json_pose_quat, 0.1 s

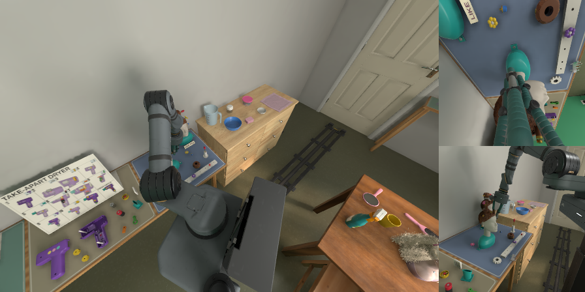R 484 -321 160, 23 7 -97, -97 -2 -23, 17. Base. Camera -31 100 978, 24 -56 -79, -92 -39 0
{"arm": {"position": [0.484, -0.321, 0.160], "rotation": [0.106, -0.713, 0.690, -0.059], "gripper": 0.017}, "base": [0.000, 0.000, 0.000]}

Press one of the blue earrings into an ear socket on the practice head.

{"arm": {"position": [0.482, -0.320, 0.160], "gripper": 0.000}}
